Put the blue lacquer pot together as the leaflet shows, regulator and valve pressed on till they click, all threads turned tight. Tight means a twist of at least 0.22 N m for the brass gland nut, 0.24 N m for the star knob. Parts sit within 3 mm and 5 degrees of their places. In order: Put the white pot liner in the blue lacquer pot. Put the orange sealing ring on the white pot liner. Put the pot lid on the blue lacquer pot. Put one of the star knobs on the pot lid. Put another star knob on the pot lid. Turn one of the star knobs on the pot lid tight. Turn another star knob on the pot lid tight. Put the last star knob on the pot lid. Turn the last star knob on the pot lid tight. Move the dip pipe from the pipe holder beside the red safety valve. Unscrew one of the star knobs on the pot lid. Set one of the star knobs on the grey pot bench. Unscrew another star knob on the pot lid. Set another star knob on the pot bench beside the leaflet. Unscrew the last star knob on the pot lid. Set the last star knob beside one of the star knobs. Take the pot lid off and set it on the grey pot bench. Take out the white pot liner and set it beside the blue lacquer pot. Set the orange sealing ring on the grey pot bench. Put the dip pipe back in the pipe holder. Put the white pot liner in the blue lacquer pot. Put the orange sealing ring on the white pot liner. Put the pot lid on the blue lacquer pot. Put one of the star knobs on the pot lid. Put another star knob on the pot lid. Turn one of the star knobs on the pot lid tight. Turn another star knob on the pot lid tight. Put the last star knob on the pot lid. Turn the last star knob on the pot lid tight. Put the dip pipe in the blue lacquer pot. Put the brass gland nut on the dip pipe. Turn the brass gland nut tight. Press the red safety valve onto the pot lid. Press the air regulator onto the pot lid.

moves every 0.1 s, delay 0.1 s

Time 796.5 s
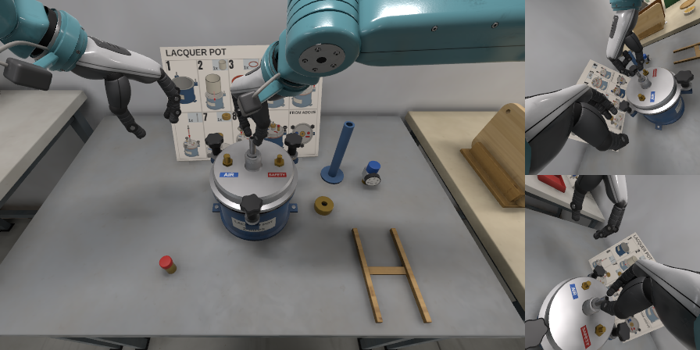C550 R494565331500600500443500582008t515531624i516564625m507544563e580513296 L454560330500600500430500429042t515482625i521425625m504425625e378531275 E500550

R500482500t500495500m500499507
R500490500m500500504
hold
Rm500500502
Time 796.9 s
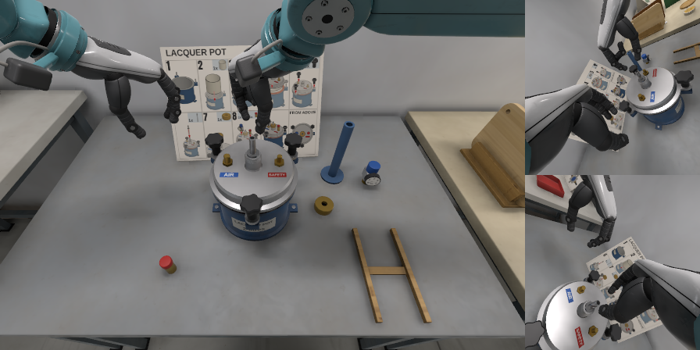C550 R494560331500600500443500582015t515526624i516568625m507543570e580511296 L454560330500600500430500429042t515482625i521425625m504425625e378531275 E500550

hold
Rm500500504
Rt500496501i500506501m499500506
Rt500485502i500518502m499502522
Rt500472501i500529500m497523543
Rt500468498i503530498m497555546
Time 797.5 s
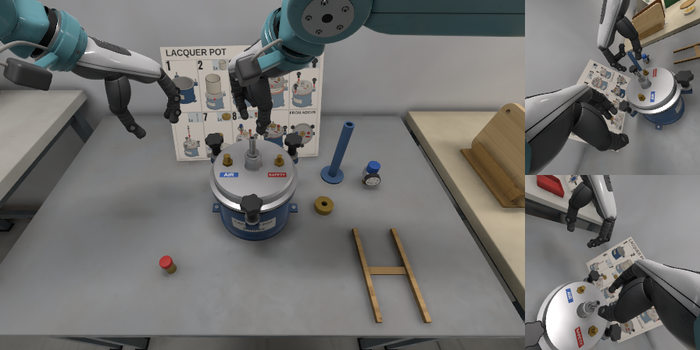C550 R494560331500600500443500582029t515517626i515580627m506543586e580511296 L454560330500600500430500429042t515482625i521425625m504425625e378531275 E500550

Rt500476496i506521496m499554530
Ri505510498m500541510
Rm501519500
hold
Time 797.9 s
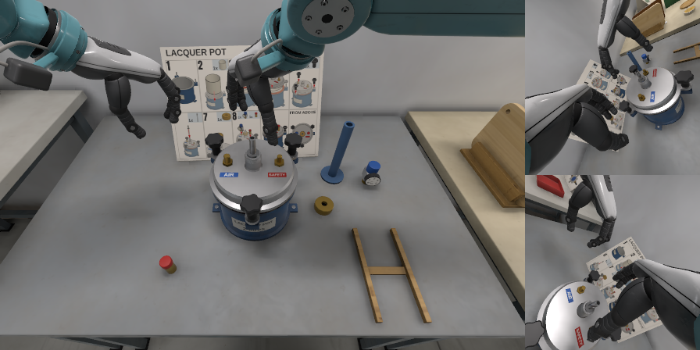C550 R494560331500600500443500582096t515489623i521606624m504603626e580511296 L454560330500600500430500429042t515482625i521425625m504425625e378531275 E500550

hold
R507502500500503500500t500504501i500499500m500499500
R515505501500506500500t500512501i500494501m500493500
R526508501500510500500t500517501i500489501m500488500e518499493
